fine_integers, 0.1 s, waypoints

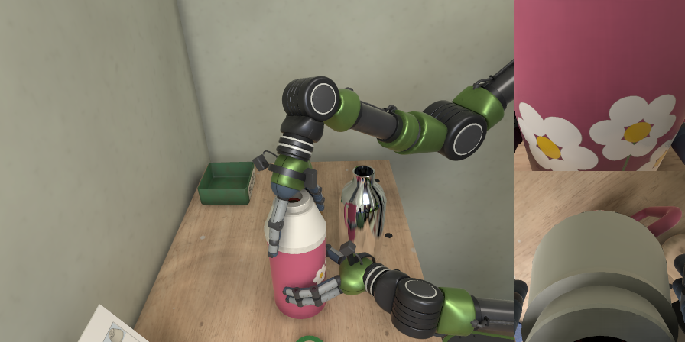R 632 209 210, 0 0 -100, -37 -93 0, 126, tips 0 -75 145, 12 74 147, -12 74 147. L 632 205 79, 98 -6 -19, -6 -100 0, 104, tips 0 59 146, 12 -62 146, -12 -62 147. Camera 507 735 686, 28 -79 -54, -96 -26 -11
63231,20864,20979,30833,-5855,13,12610,0,-7511,14521,1152,7380,14689,-1151,7423,14663,63223,20550,7883,23945,-706,19775,10384,0,5888,14551,1151,-6204,14648,-1151,-6208,14655

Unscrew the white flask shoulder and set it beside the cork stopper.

63292,21019,21042,29763,-9929,18,12610,0,-7503,14527,1151,7366,14698,-1152,7474,14673,62922,20691,7879,24944,1977,20603,8952,0,1342,14079,1152,-2358,14635,-1151,-2366,14633
